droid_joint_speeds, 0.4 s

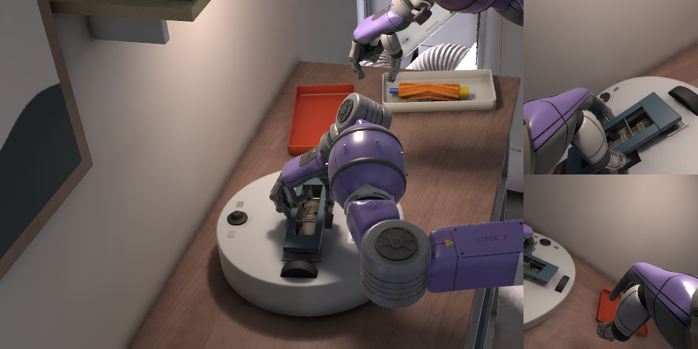R joints 136 50 -67 111 -104 98 -123, 532 -178 236, 0 0 -100, 100 0 0, 26, tips 15 18 124, 15 75 125, 6 43 74, -10 40 66. L joints 125 31 -80 103 55 -94 79, 593 71 105, 1 0 -100, -98 -20 -1, 54, tips 15 -12 125, 23 -81 125, 7 -81 125, -10 -42 57. Torso joints 285. Base. Camera 152 1186 1064, 34 -73 -59, -93 -35 -11

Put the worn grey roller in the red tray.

[0.00, -0.02, -0.01, 0.00, -0.01, 0.00, 0.01, 0.73, 0.000, 0.000, 0.000, 0.000, 0.000, 0.000, 0.000, 0.000, 0.000, 0.000, 0.000, 0.000, 0.02, -0.01, 0.01, -0.01, 0.02, -0.02, -0.01, 0.59, 0.000, 0.000, 0.000, 0.000, 0.000, 0.000, 0.000, 0.000, 0.000, -0.003, -0.004, -0.003, 0.000, 0.000, 0.000, 0.000]
